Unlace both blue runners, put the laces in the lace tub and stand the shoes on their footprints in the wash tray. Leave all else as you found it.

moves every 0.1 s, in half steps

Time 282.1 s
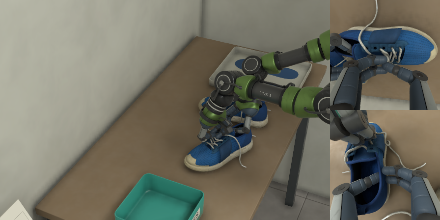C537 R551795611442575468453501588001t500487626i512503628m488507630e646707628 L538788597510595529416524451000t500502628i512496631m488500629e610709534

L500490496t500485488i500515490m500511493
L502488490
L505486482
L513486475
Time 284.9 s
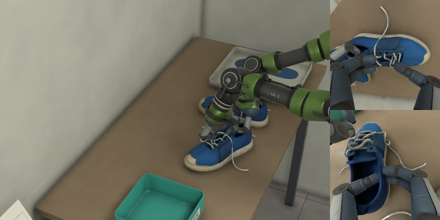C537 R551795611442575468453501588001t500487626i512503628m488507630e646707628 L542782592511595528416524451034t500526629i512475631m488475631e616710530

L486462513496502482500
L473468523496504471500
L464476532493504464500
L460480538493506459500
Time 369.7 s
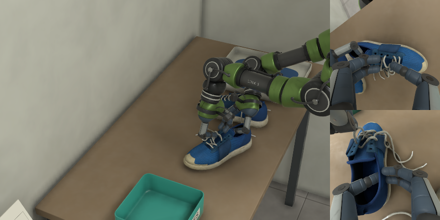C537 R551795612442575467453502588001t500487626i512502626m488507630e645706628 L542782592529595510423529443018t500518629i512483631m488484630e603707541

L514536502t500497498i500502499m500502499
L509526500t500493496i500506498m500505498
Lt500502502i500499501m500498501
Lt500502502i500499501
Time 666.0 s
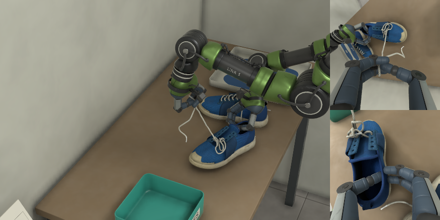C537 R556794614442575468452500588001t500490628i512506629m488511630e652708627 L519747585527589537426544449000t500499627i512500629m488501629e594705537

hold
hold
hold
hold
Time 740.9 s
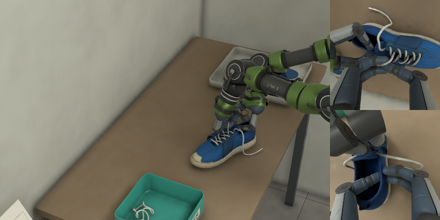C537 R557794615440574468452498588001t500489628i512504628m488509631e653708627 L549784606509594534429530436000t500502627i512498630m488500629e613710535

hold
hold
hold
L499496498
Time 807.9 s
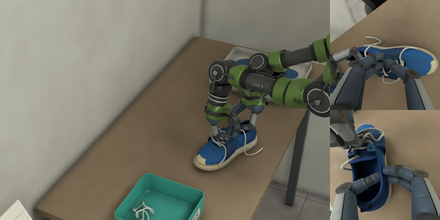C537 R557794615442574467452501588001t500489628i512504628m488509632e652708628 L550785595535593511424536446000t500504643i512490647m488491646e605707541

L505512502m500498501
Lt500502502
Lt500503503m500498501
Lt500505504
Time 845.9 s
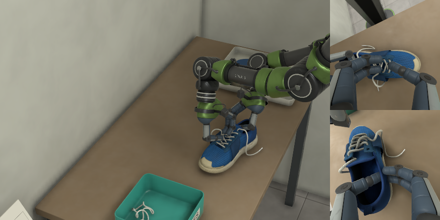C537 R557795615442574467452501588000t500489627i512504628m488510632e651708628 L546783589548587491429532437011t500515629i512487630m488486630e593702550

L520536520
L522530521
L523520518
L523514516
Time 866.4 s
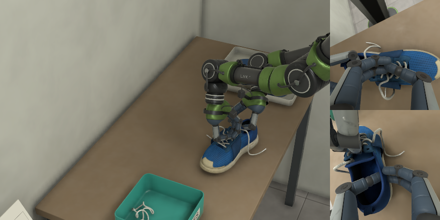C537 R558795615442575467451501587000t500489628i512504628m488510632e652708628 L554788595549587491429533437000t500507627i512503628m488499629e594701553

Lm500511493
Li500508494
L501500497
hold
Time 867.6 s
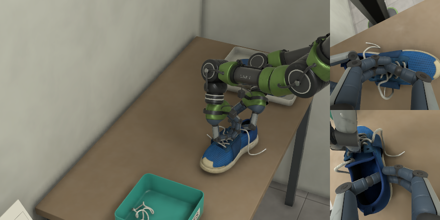C537 R558795615442575467451501587000t500489628i512504628m488510632e652708628 L554788595549587491429533438000t500507627i512503628m488499629e595701553

L498496495
L498494495
L498492495
L497492493
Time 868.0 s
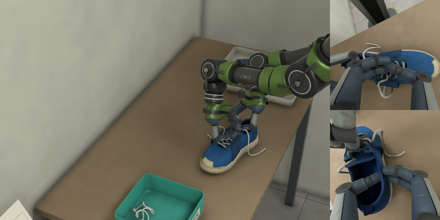C537 R558795615442575467451501587000t500489628i512504628m488510632e652708628 L553787595549587491429533438000t500506627i512503628m488499629e595701553

L497492493
L497490493
L497488493
L497488493
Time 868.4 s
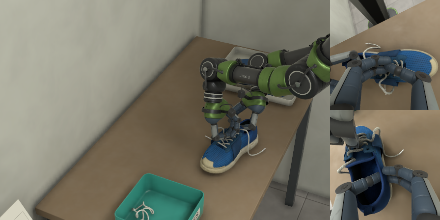C537 R558795615442575467451501587000t500489628i512503628m488510632e652708628 L552786594549587491429533438000t500506627i512503628m488499629e595702552

L497490493
Lm500512492
Lm500510494
hold
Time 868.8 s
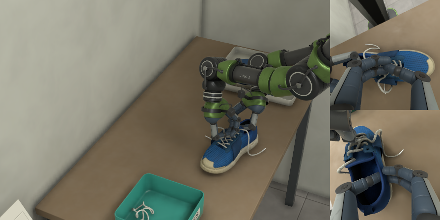C537 R558795615442575467451501587000t500489628i512503628m488510632e652708628 L552785593549587491429533437000t500505626i512503628m488502629e595702552

Lt500496498i500501498m500501498
Lt500497499i500499499m500500499
Lt500496498m500501498
Lt500492495i500505496m500505496
Lt500493495i500504497m500504496
Lt500497498i500501499m500502498
Lt500502501i500498501m500499501
Lt500504503i500496502m500497502
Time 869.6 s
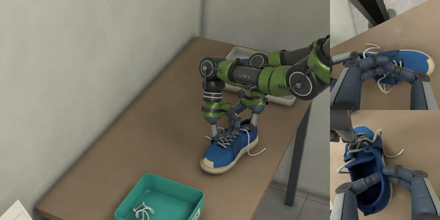C537 R558795615442575467451501587000t500489628i512503628m488510632e652708628 L552785593549587491429533437000t500505627i512499629m488499629e595702552

Lt500504501
L499500498t500503501i500497501m500497500
L493502494495502498500t500505501i500494501m500494501
L486502493491502495500t500507502i500491501m500490501
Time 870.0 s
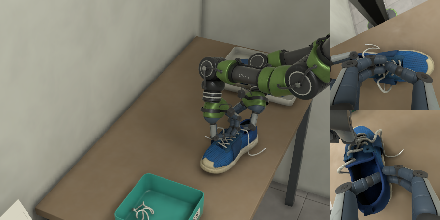C537 R558795615442575467451501587000t500489628i512503628m488510632e652708628 L552785593549587490429533437000t500509628i512494630m488494630e594702552

L482504490487502495500t500508502i500490501m500490501
L483504492487504495500t500505501i500493500
L487506495489504496500
L493508499492502497500
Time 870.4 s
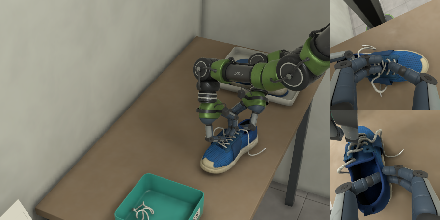C537 R558795615442575467451501587000t500489628i512503628m488510632e652708628 L549786592551584483429531436013t500515629i512486631m488486631e589698557

L502510504
L510512508
L515508513
L517506512
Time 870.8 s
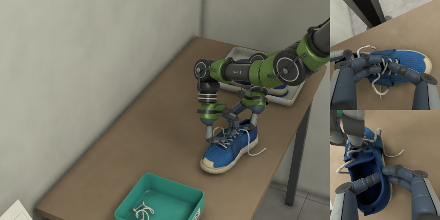C537 R558795615442575467451501587000t500489628i512503628m488510632e652708628 L550787593552584482429530436013t500516629i512486631m488486631e587696560

L518504511
L518502510
L519502507
L515502504
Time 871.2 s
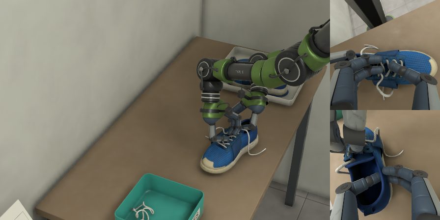C537 R558795615442575467451501587000t500489628i512503628m488510632e652708628 L552788595552584482429530436011t500516629i512486631m488490629e589696560

L511504500m500495502
L505504496m500494503
L499504494
L494504492m500495503
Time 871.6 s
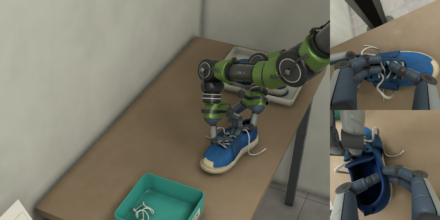C537 R558795615442575467451501587000t500489628i512503628m488510632e652708628 L553788594552584482429530436012t500515629i512486631m488487630e589697559

L494504492
L491504491m500496502
L491504491m500497502
L492504493
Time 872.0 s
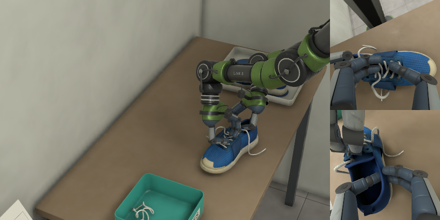C537 R558795615442575467451501587000t500489628i512503628m488510632e652708628 L552789593552584482429530436014t500515629i512486631m488483632e588696559

Lm500500501
Lm500502500
Lm500503500
Lm500504499
Lm500504499
Lm500504499
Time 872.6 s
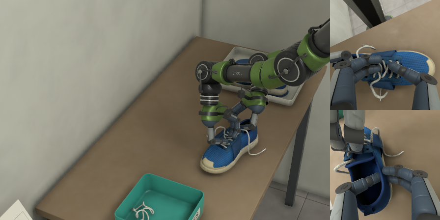C537 R558795615442575467451501587000t500489628i512503628m488510632e652708628 L551789593552584482429530436013t500515629i512486631m488484631e588696559

hold
Lm500503499
L500500496m500503499
L498502495
L495502494t500499500
L495500494
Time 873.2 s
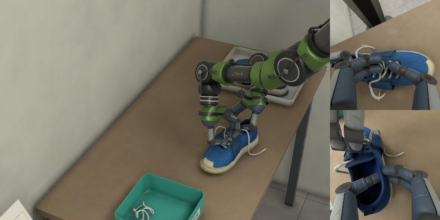C537 R558795615442575467451501587000t500489628i512503628m488510632e652708628 L551789592552584482429530436012t500515629i512486631m488486631e588696559

L494500492t500500501
L492498493
L492498493
L490498493
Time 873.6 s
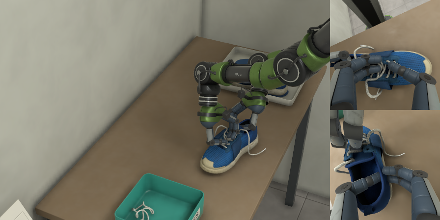C537 R558795615442575467451501587000t500489628i512503628m488510632e652708628 L550789592552584482429530436012t500514630i512486631m488485632e587696559

L492498493t500501500m500504498
L493498494m500505497
L496498495
Lm500507496
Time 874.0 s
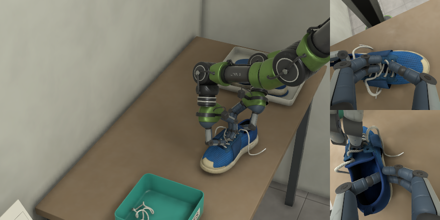C537 R558795615442575467451501587000t500489628i512503628m488510632e652708628 L549789591552584482429530436014t500515630i512486631m488483632e587696559

Lm500507496
Lm500508496
Lm500508496
hold
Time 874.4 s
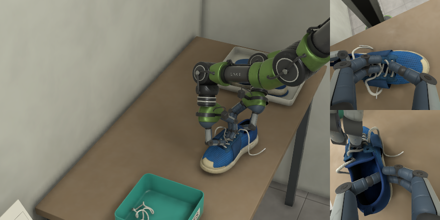C537 R558795615442575467451501587000t500489628i512503628m488510632e652708628 L549789591552584482429530436013t500515630i512486631m488484632e587696559

Lm500508495
hold
L498498496m500508495
L496498495
L494498492m500508495
L491496491
L491496489
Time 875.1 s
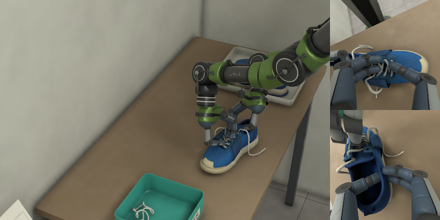C537 R557795615442575467451501587000t500489628i512503628m488510632e652708628 L548788591552584482429530436013t500515630i512486631m488485631e587696559

L490494487
L490494487m500509495
L492492486
L492490486
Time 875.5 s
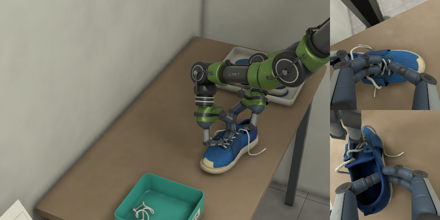C537 R557795615442575467451501587000t500489628i512503628m488510632e652708628 L547788590552584482429530436014t500515630i512486631m488484631e586696558

Lm500510494
Lm500511494
L498498495500500500500m500501500
L499498498m500495504
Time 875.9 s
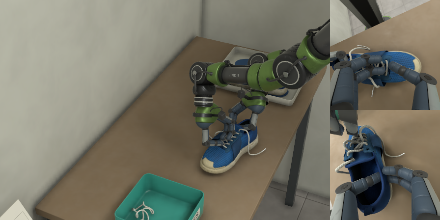C537 R557795615442575467451501587000t500489628i512503628m488510632e652708628 L546787588552584482429530436009t500515630i512486631m488493627e587697557

Lm500493504
hold
L498490496t500508500i500492500m500488501
L496474491503500501500t500511500i500489500m500487501
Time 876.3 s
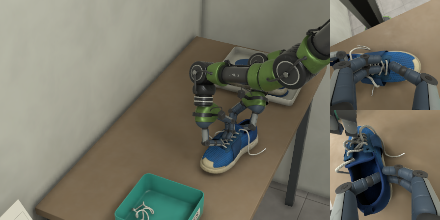C537 R557795615442575467451501587000t500489628i512503628m488510632e652708628 L546787588552584482429530436014t500517630i512485631m488486630e587697557

L495464494511496504500
L497462499519492509500
L501468508529488511500i500498500m500498500
L505472515535486515500
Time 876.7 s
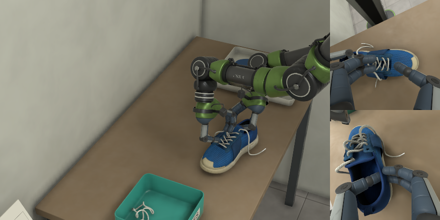C537 R557795615442575467451501587000t500489628i512503628m488510632e652708628 L545781588549587491430533436034t500526630i512475631m488475631e592701550

L507474521540484515500
L509474525542482516500
L509476525542482516500
L509476525542482516500
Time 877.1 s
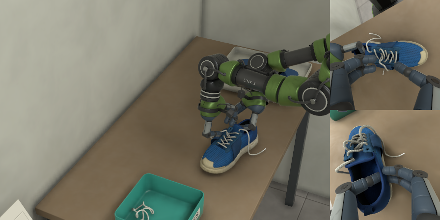C537 R557795615442575467451501587000t500489628i512503628m488510632e652708628 L546777593540590518433542439034t500526630i512475631m488475631e601707541

L509480520534486513500
hold
L502494505511496504500
hold
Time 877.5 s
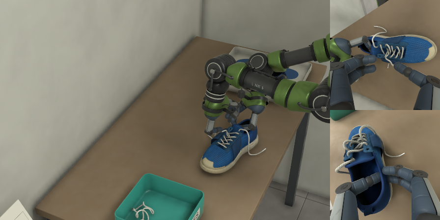C537 R557795615442575467451501587000t500489628i512503628m488510632e652708628 L547775595534589531434546441034t500526630i512475631m488475631e607709536

hold
hold
L510512493487496501500t500495500i500505500m500505500
L521526488475494503500t500490500i500509500m500509500
L530536484467494504500t500495498i500504499m500504499
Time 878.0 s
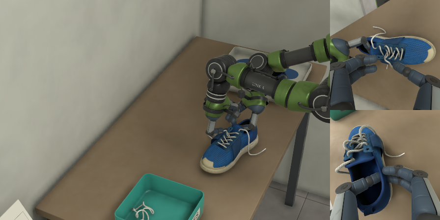C537 R557795615442575467451501587000t500489628i512503628m488510632e652708628 L547776595533590529434544439031t500524630i512477631m488477631e607709536

L531540486467494504500t500497500i500503500m500503500
L528540490473496503500t500495500i500505500m500505500
L524540494483496501500t500496500i500505500m500505500
L519540498491498500500t500495500i500505500m500505500
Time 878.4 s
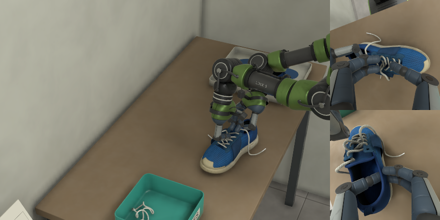C537 R557795615442575467451501587000t500489628i512503628m488510632e652708628 L552782593531594514436532430018t500518630i512483631m488483631e607708539

L513536501t500495497i500504498m500504498
L510526502t500489494i500508496m500508496
Lt500498499i500502499m500502499
Lt500496498i500504499m500504499
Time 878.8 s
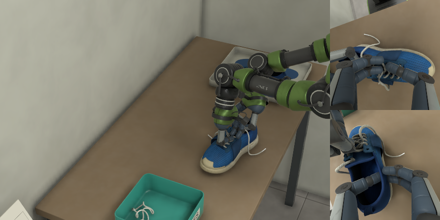C537 R557795615442575467451501587000t500489628i512503628m488510632e652708628 L554788593531594512436530429002t500509626i512490628m488490628e607708540

Lt500505504i500497503m500497503
Li500497502m500497502
hold
hold
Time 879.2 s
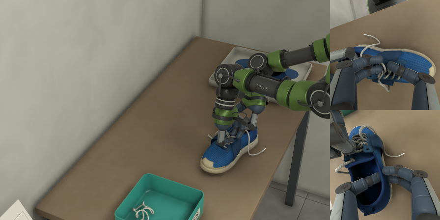C537 R557795615442575467451501587000t500489628i512503628m488510632e652708628 L554788593531594512436530429007t500512629i512488630m488488630e607708540

hold
Lt500495500i500505500m500505500
hold
Lt500495500
Lt500495500i500505500m500505500
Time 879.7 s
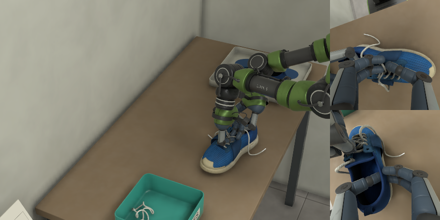C537 R557795615442575467451501587000t500489628i512503628m488510632e652708628 L554788593531594512436530429000t500509629i512492630m488492631e607708540

Lt500495500i500505500m500505500
Lt500495500i500505500m500505500
Lt500494499i500505500m500506499
Lt500498499i500501500m500502499
Lt500492494i500505497m500507496
Lt500486489i500510493m500512492
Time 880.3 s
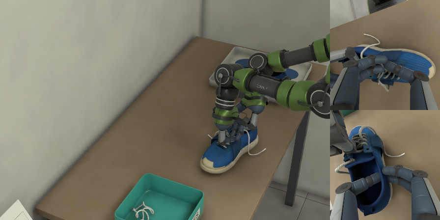C537 R557795615442575467451501587000t500489628i512503628m488510632e652708628 L554788593531594512436530429000t500506630i512496631m488493632e607708539

L500498500
L497496499
L494492501
L490490502m500511494
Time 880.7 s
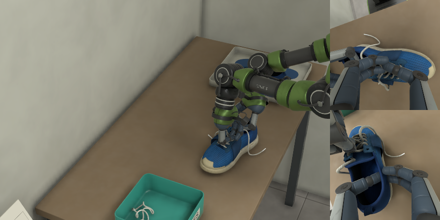C537 R557795615442575467451501587000t500489628i512503628m488510632e652708628 L554788593531594512436530429000t500503628i512498629m488495630e607708540

L485488507t500488491i500508495
L479488512
L472488517i500509495
L466488522t500487490m500512493
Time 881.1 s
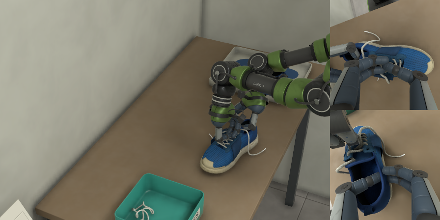C537 R557795615442575467451501587000t500489628i512503628m488510632e652708628 L551786594531594512436530429000t500503628i512499629m488495630e605707542

L470488520t500486489i500510494
L480492514t500485488i500510493m500513492
hold
hold
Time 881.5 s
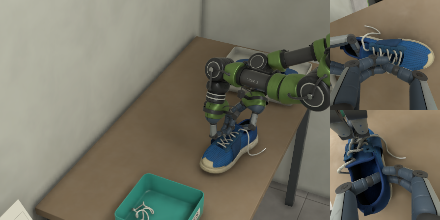C537 R557795615442575467452501587000t500489628i512504628m488510632e652708628 L547785597532594512436530429000t500502628i512499629m488495630e601706545

hold
L498498501t500487489
Lt500495494i500502497m500505496
Lt500511499i500489500m500491499
Lt500518501i500483501m500486500
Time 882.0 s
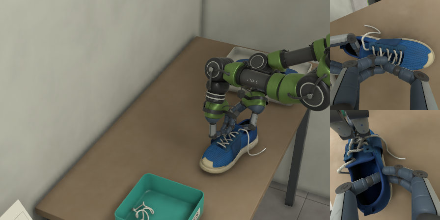C537 R557795615442575467452501588000t500489628i512504628m488510632e652708628 L547785597531594512436530429000t500504627i512497628m488495630e601706545

Lt500523502i500479502m500479501
Lt500520502i500483502m500482501
Lt500510501m500490500
Lm500497500
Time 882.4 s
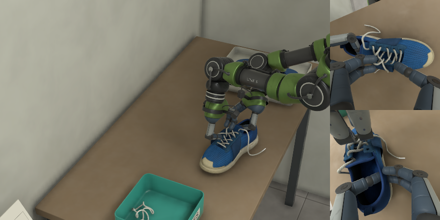C537 R557795615442575467452501588000t500489628i512504628m488510632e652708628 L547785597531594512436530429035t500527629i512476631m488474630e601706545

Lt500499500
L504500500t500499500
L507498501
L506484504
L504466505502500499500
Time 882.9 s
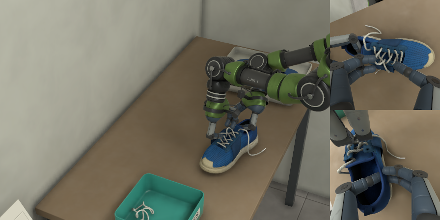C537 R557795615442575467452501588000t500489628i512504628m488510632e652708628 L548784597531594512436530429034t500526629i512475631m488475630e601706545

L501456502508502499500
L497454493519502498500
L495462485531504495500
L495468478539504494500
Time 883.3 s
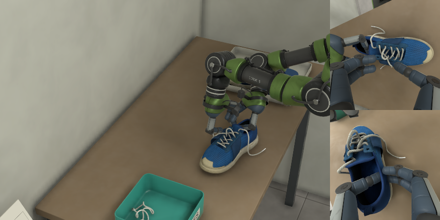C537 R557795615442575467452501588000t500489628i512504628m488510632e652708628 L547777597533592522436538434034t500526629i512475631m488475630e604707541

L497480484531504495500
L498488490519502498500
hold
hold
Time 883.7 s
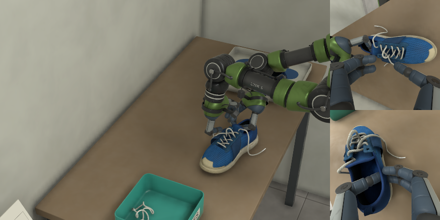C537 R557795615442575467452501588000t500489628i512504628m488510632e652708628 L547775595535589531436546439034t500526629i512475631m488475630e606709536

hold
L512510497509506511500t500496500i500504500m500504500
L521520497520510524500t500495500i500505500m500505500
L531528495528514533500i500505500m500505500
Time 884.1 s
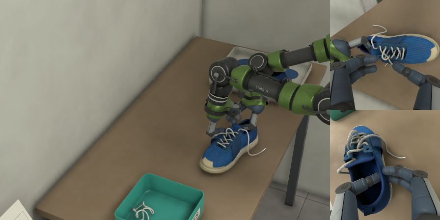C537 R557795615442575467452501588000t500489628i512504628m488510632e652708628 L548776595531589534432546442029t500524629i512477631m488477630e610709534

L531530497530514537500t500495500i500505500m500505500
L529532500527512532500t500495500i500505500m500505500
L523536507520510524500t500499500i500501500m500501500
L517540514513506514500t500496498i500504499m500503499
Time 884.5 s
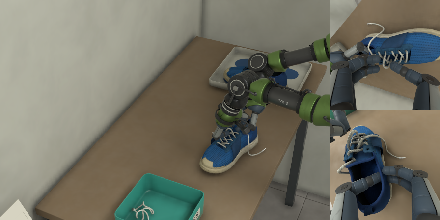C537 R557795615442575467452501588000t500489628i512504628m488510632e652708628 L552782596518587545420540455020t500519629i512482631m488482630e621711525

L513540518t500498500i500502500m500502500
L508528514t500495498i500504499m500504499
Lt500491495i500507497m500507497
L502506504t500499500i500502500m500501500
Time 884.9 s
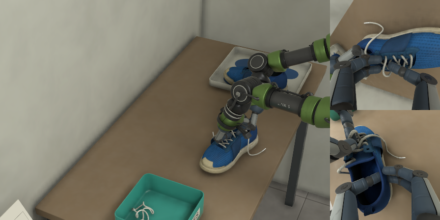C537 R557795615442575467452501588000t500489628i512504628m488510632e652708628 L553786598517587547419539456011t500514627i512486630m488486629e622711524

Lt500503502i500499501m500499501
L500500500
Lt500503502i500497501
hold
Li500498501
Lt500495500i500504500m500505500
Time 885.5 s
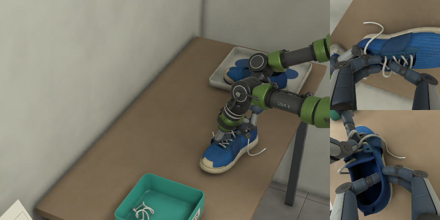C537 R557795615442575467452501588000t500489628i512504628m488510632e652708628 L553787598516587547419539456014t500516629i512485630m488485630e622711525

hold
Li500505500
Lt500495500i500505500m500505500
Lt500495500i500505500m500505500
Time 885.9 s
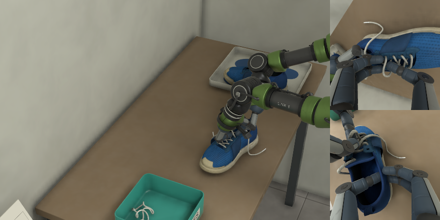C537 R557795615442575467452501588000t500489628i512504628m488510632e652708628 L554787598516587547419539456003t500510629i512489631m488491630e622711525

Li500505500
Lt500495500i500501499m500505500
Lt500495500m500505500
Lt500495500i500500499m500505500
